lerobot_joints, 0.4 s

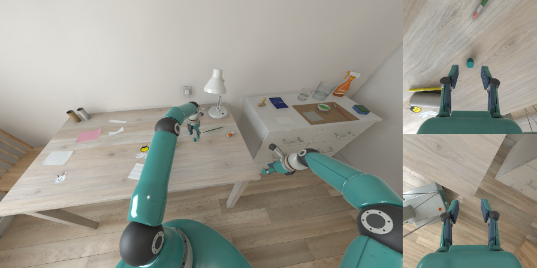R joints -10 55 76 2 42 -67, 608 -22 111, 10 38 -92, 96 -27 0, 48. L joints 25 58 49 -20 63 -15, 599 464 63, 3 1 -100, 4 -100 -1, 48. Torso joints 524. Camera 125 48 751, 54 41 -73, 60 -80 0
{"right_j1.pos": -10.1, "right_j2.pos": 55.0, "right_j3.pos": 76.4, "right_j4.pos": 1.8, "right_j5.pos": 42.4, "right_j6.pos": -66.6, "right_grip.pos": 50, "left_j1.pos": 25.0, "left_j2.pos": 58.2, "left_j3.pos": 49.4, "left_j4.pos": -19.9, "left_j5.pos": 63.1, "left_j6.pos": -15.2, "left_grip.pos": 50, "t1.pos": 524.4}

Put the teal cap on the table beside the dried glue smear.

{"right_j1.pos": -10.1, "right_j2.pos": 55.1, "right_j3.pos": 76.3, "right_j4.pos": 1.8, "right_j5.pos": 42.4, "right_j6.pos": -66.5, "right_grip.pos": 50, "left_j1.pos": 25.6, "left_j2.pos": 59.0, "left_j3.pos": 49.7, "left_j4.pos": -19.5, "left_j5.pos": 61.8, "left_j6.pos": -15.5, "left_grip.pos": 40, "t1.pos": 524.4}
